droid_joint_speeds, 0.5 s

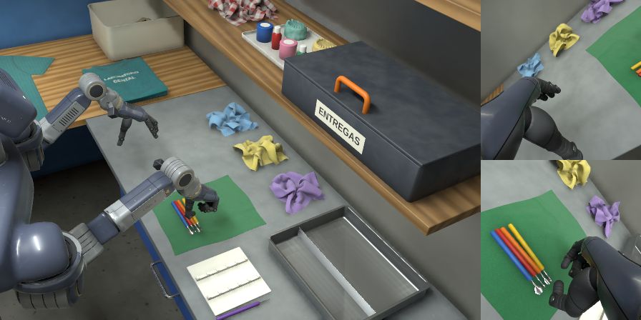R joints -68 56 55 71 -41 -76 -7, 509 129 65, -12 -4 -99, 92 37 -13, 11, tips 17 29 106, 17 65 108, 6 44 74, -10 40 66, -22 39 60. L joints 86 54 -56 102 59 -88 -6, 434 448 153, 0 0 -100, -100 0 0, 96, tips 15 12 123, 21 -106 124, 4 -106 125, -13 -107 122, -28 -104 102. Torso joints 549. Base. Camera 99 -885 1126, 37 69 -62, 89 -44 4

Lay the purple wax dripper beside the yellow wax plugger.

[0.18, -0.23, 0.11, 0.47, 0.63, -0.31, -1.05, 0.88, 0.000, 0.000, 0.000, 0.000, 0.000, 0.000, 0.000, 0.000, 0.000, 0.000, 0.000, 0.000, 0.000, 0.000, 0.000, 0.00, 0.00, 0.00, 0.00, 0.00, 0.00, 0.00, 0.00, 0.000, 0.000, 0.000, 0.000, 0.000, 0.000, 0.000, 0.000, 0.000, 0.000, 0.000, 0.000, 0.000, 0.000, 0.000, 0.001, 0.000, 0.000, 0.000]
